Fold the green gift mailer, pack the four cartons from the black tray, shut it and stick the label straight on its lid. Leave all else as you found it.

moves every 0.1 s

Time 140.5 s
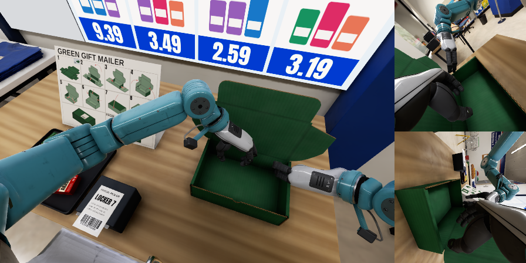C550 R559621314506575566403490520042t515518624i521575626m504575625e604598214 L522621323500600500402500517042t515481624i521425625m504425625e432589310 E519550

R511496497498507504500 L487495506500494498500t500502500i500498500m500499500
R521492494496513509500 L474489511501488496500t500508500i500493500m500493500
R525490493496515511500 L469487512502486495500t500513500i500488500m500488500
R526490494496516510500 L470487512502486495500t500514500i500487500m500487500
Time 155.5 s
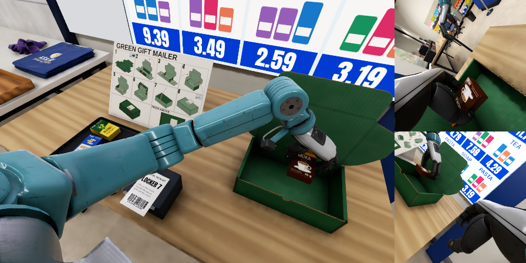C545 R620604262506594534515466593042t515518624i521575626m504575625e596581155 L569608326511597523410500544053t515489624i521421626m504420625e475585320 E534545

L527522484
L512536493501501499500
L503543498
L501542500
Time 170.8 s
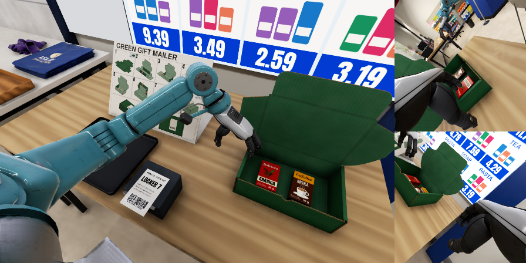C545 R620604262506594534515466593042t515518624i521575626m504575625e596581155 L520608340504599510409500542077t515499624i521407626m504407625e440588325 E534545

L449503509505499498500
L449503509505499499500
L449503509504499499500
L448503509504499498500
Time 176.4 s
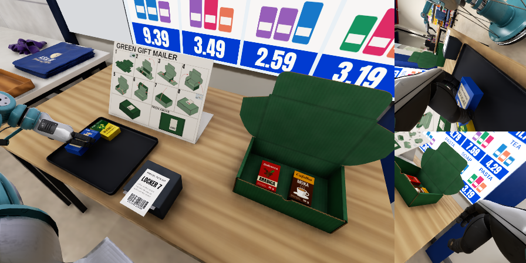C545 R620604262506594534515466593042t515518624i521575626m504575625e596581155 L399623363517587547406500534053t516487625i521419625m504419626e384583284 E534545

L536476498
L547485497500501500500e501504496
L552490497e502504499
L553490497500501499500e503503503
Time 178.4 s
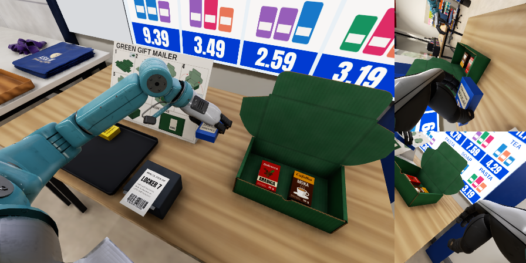C545 R620603262506594534515466593042t515518624i521575626m504575625e596581155 L509600354520587546408500540053t515487624i521419625m504419626e418586321 E534545

L551498484
L550500481
L549502479500501500500
L548504478
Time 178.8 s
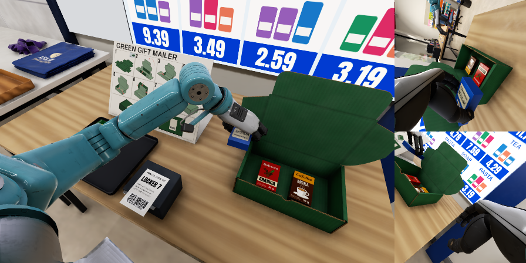C545 R620603262506594534515466593042t515518624i521575626m504575625e596581155 L531600346520587545409500541053t515487624i521419625m504419626e439589324 E534545

L547505476500501499500
L546505474500502499500
L545505474e542506489
L545506474
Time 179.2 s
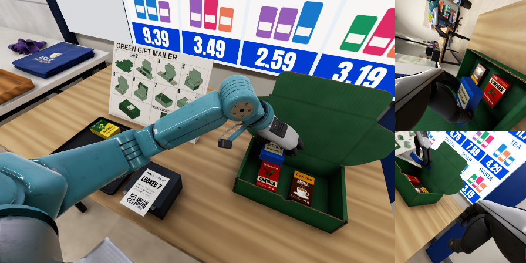C545 R620604262506594534515466593042t515518624i521575626m504575625e596581155 L551603335521587545410500543053t515487624i521419625m504419626e457592321 E534545

L546507473501501499500
L545508474
L538516478500501500500
L529525483
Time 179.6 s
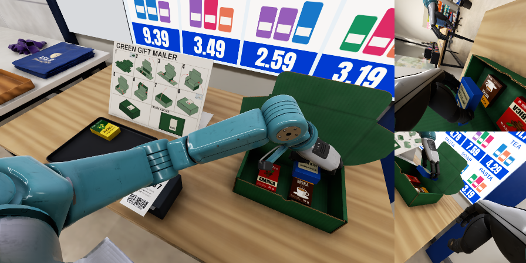C545 R620604262506594534515466593042t515518624i521575626m504575625e596581155 L570607325522587545410499544053t515487624i521419625m504419626e473592315 E534545

L516536490
L504541497
L499533500500501499500
L499522501
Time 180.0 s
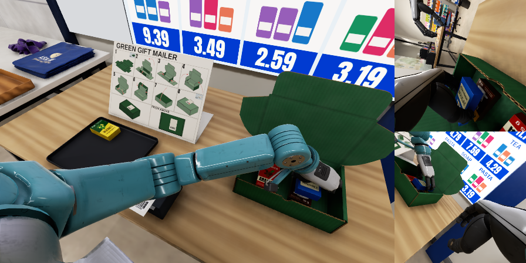C545 R620604262506594534515466593042t515518624i521575626m504575625e596581155 L574623322522587545411500545053t515487624i521419625m504419626e474596310 E534545

L499516500
L499513500
L500507500
L500502500
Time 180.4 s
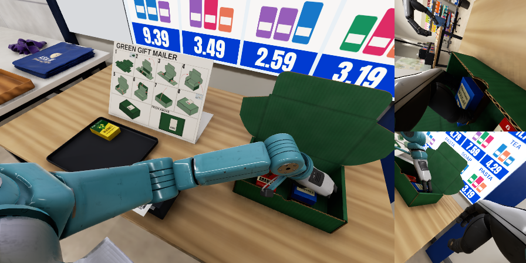C545 R620604262506594534515466593042t515518624i521575626m504575625e596581155 L574628322523586545411500545053t515487624i521419625m504419626e473598309 E534545

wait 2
L500500501t500495500i500503500m500502500
L500499501t501500500i501500500m500501500
Lt500501500i500499500m500499500
Lt500501500i500498500m500498500
Lt500502500i500498500m500497500
Lt500503500i500497500m500497500
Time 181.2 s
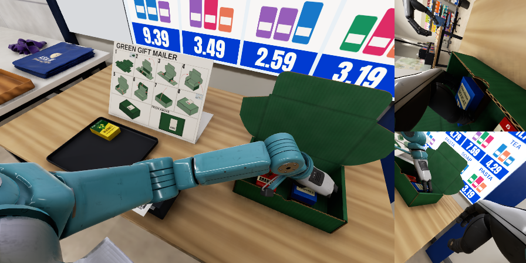C545 R620604262506594534515466593042t515518624i521575626m504575625e596581155 L574628322523587545411500545058t515490625i521417625m504416626e473598309 E534545

Lt500505500i500495500m500495500
Li500496500
hold
L500493500t500503500i500497500m500497500
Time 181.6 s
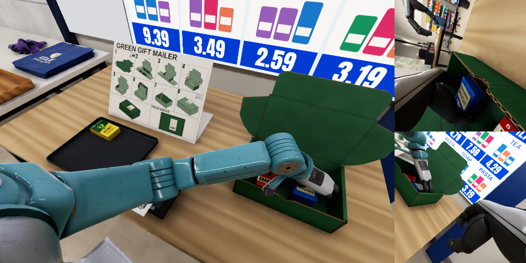C545 R620604262506594534515466593042t515518624i521575626m504575625e596581155 L574627322523587545411500545067t515494625i521412625m504412626e473598309 E534545

L500473500t500505500i500495500m500495500
L498455501500499500500
L490452504499497500500
L479462508498495500500
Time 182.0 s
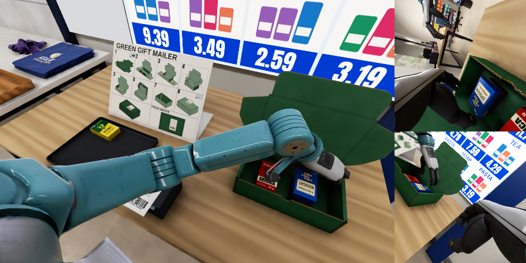C545 R620604262506594534515466593042t515518624i521575626m504575625e596581155 L571610324522587545409501542076t515498625i521408625m504407626e474593313 E534545

L465480513496491499500e474499514
L455495518495488499500
L451502520495488499500
L451502519495488499500
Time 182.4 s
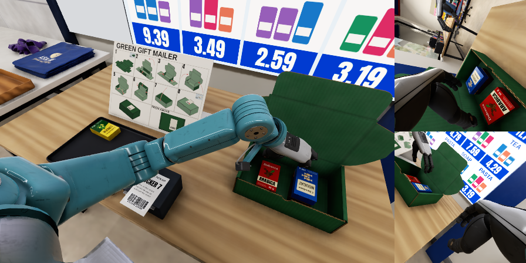C545 R620604262506594534515466593042t515518624i521575626m504575625e596581155 L552607331516589542404505527076t515498625i521408625m504407626e460595317 E534545

L451502519496487499500
L451502520496487499500
L451502520495487499500
L451502520495488499500
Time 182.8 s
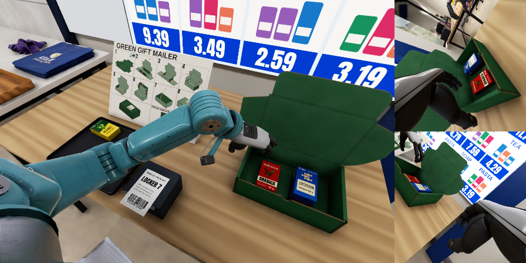C545 R620604262506594534515466593042t515518624i521575626m504575625e596581155 L530608339510592538401508507076t515498625i521408625m504407626e440597317 E534545

L451502519495488499500
L451502520495487499500
L451502520495487499500
L451502520495488499500e458491488
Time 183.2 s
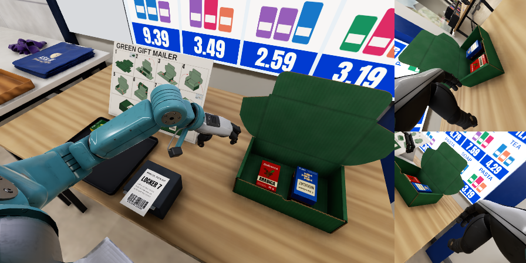C545 R620604262506594534515466593042t515518624i521575626m504575625e596581155 L508609348506594532401510488076t515498625i521408625m504407626e421594314 E534545

L451502519496488499500
L450503520496487499500
L450502520495487499500
L451502520495487499500
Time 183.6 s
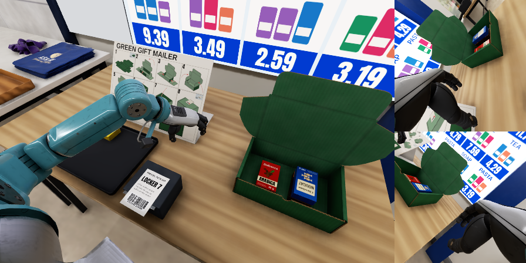C545 R620604262506594534515466593042t515518624i521575626m504575625e596581155 L486610356503596526406511469076t515498625i521408625m504407626e403588308 E534545

L451502520495487499500e472487483
L450502520495488500500e477491482
L450502520495488500500
L450502520496487499500
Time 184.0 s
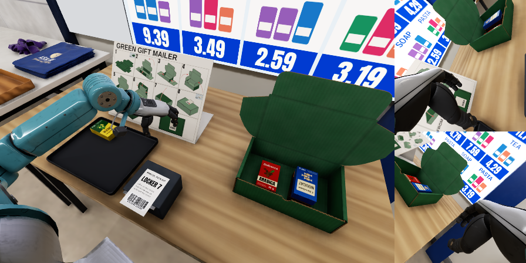C545 R620604262506594534515466593042t515518624i521575626m504575625e596581155 L465611364500598519413509451076t515498625i521408625m504407626e392583300 E534545

L451502520496487499500
L451502520495487499500
L450502520495487499500
L450502520496488499500
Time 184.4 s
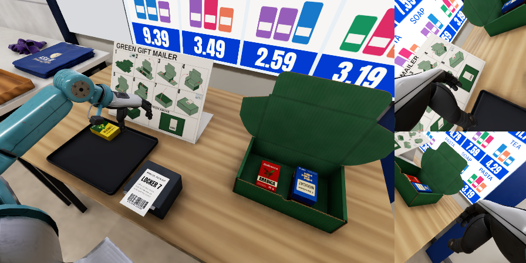C545 R620604262506594534515466593042t515518624i521575626m504575625e596581155 L443612373499599512424507435076t515498625i521408625m504407626e388583294 E534545

L450502520496488500500
L450503520495487500500
L450502520495487499500
L451502519495488499500
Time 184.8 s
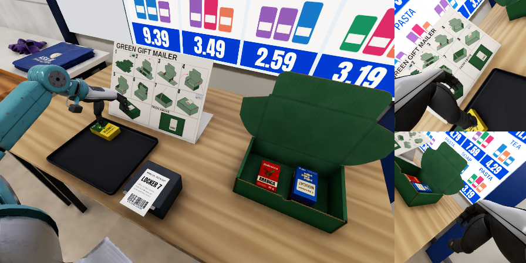C545 R620604262506594534515466593042t515518624i521575626m504575625e596581155 L421613381500600504438503422076t515498625i521408625m504407626e387581294 E534545

L454502519496488500500
L461502516497489500500
L475501510498493500500
L489500504
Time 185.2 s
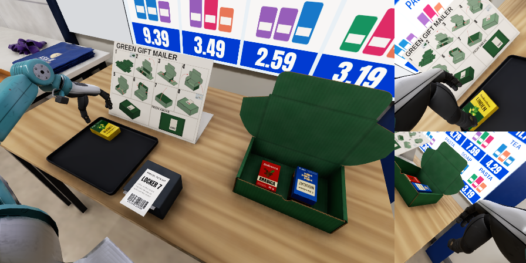C545 R620604262506594534515466593042t515518624i521575626m504575625e596581155 L407613387501600500448500414076t515498625i521408625m504407626e386578297 E534545

L497500501
hold
hold
L500513500500502500500
L500525499500504500500
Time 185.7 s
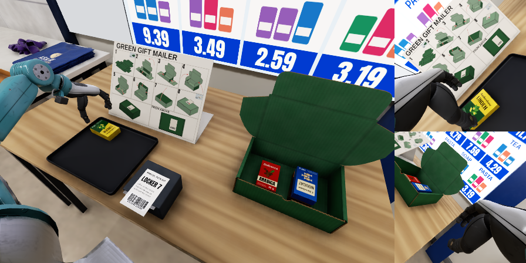C545 R620604262506594534515466593042t515518624i521575626m504575625e596581155 L407615387500600500447500415076t515498625i521408625m504407626e387578298 E534545

L500528499500503500500
L500525499500502500500
L500520500
L500518500500501500500
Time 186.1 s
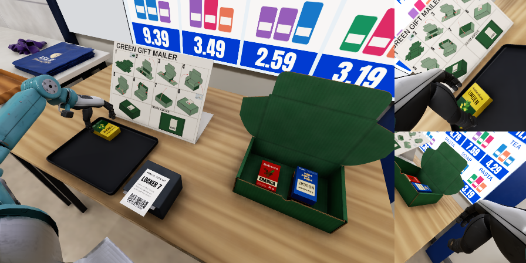C545 R620604262506594534515466593042t515518624i521575626m504575625e596581155 L407626386500600500444500417076t515498625i521408625m504407626e389582297 E534545

L500516500
L500515500
L500509500
hold
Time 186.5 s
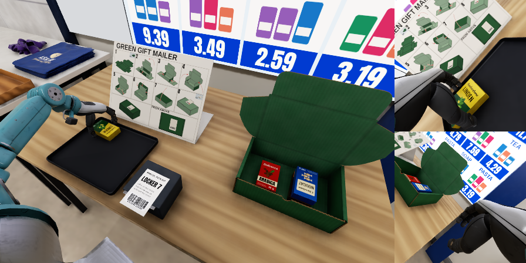C545 R620604262506594534515466593042t515518624i521575626m504575625e596581155 L407632387500600500444500417076t515498625i521408625m504407626e390584297 E534545

hold
Lt500498500i500503500m500503500
Lt500493500i500509500m500508500
Lt500489500i500512500m500512500
Lt500489500i500512500m500512500
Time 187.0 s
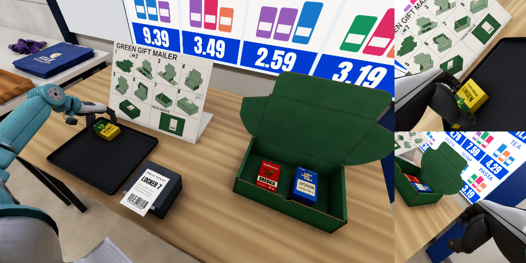C545 R620604262506594534515466593042t515518624i521575626m504575625e596581155 L407632387500600500444500417062t515492625i521416625m504415626e390584297 E534545

Lt500490500i500505500m500505500
Lt500503500i500499500m500506500
Lt500498500i500502500m500501500
Lt501494499i499506499m500502499
